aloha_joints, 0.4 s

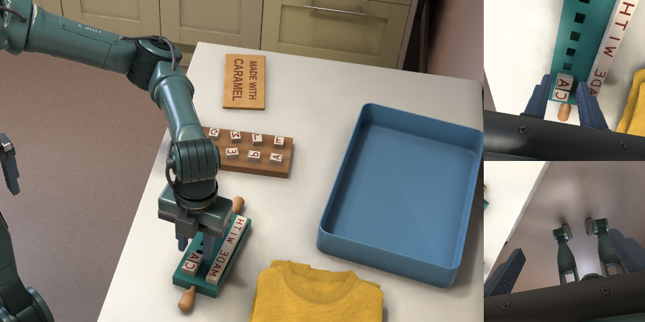R joints 119 3 -91 78 -62 96 -104, 413 57 325, 0 0 -100, 0 -100 0, 110. L joints 45 55 -39 92 -114 101 -34, 470 372 60, 0 -1 -100, 85 53 -1, 34. Torso joints 365. Camera 1152 -94 1120, -54 44 -72, 60 80 4
[0.778, 0.963, -0.684, 1.614, -1.981, 1.764, -0.600, 0.30, 2.074, 0.057, -1.591, 1.356, -1.080, 1.683, -1.819, 1.00, 0.365]

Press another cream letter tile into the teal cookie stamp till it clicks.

[0.644, 1.176, -0.586, 1.757, -1.858, 1.726, -0.488, 0.30, 2.074, 0.057, -1.591, 1.357, -1.080, 1.682, -1.818, 1.00, 0.365]
